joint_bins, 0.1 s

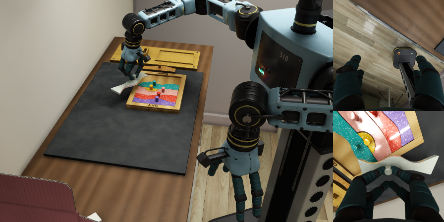R joints 74 87 -83 100 81 -79 -15, 424 -491 103, 6 -11 -99, 87 50 0, 7, tips 19 -12 130, 19 11 131, -19 7 130, -19 -4 130. L joints -23 119 30 113 116 -84 124, 416 318 264, 0 0 -100, 0 -100 0, 112, tips 19 66 131, 19 -66 131, -19 -66 131, -19 66 131. Torso joints 741. Base. Camera 747 773 858, -29 -76 -58, -94 34 2

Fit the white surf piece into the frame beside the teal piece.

130 146 122 140 132 129 159 0 128 128 128 128 128 128 128 128 128 128 128 128 128 128 128 128 128 128 128 255 128 128 128 128 128 128 128 128 128 128 128 128 128 128 128 128
